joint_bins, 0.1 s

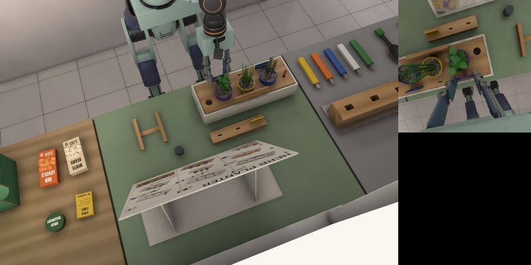R joints 54 48 85 126 117 -61 66, 430 73 105, 13 -1 -99, -1 -100 1, 45. Torso joints 354. Base. Camera 950 -140 891, -40 10 -91, 35 94 -5

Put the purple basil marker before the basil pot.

127 128 127 128 127 129 129 64 128 128 128 128
